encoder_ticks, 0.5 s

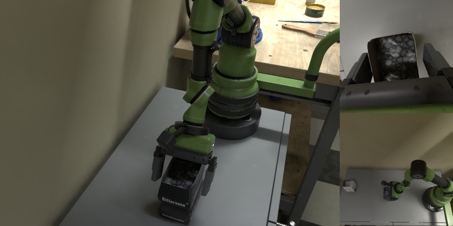R joints 7 47 131 1 -36 10, 330 -29 81, 54 1 -84, 1 -100 0, 94. Camera 741 105 587, -74 -29 -61, -36 93 0
2133,2588,3538,2056,1641,2159,94

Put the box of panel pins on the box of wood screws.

2129,2494,3569,2036,1716,2148,94
